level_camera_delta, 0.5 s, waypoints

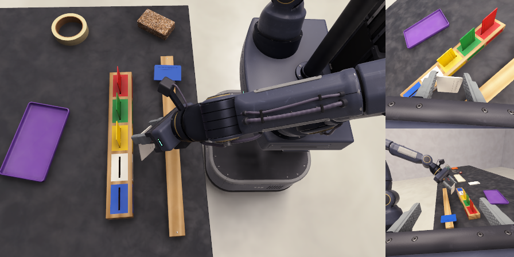R -46 538 684, -2 7 -100, -100 3 2, 110. L -62 644 260, -65 74 17, 58 33 75, 49. Camera 764, 6 92 39, 100 -6 0

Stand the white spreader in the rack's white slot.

R500500500500500500500 L462501458540440518494
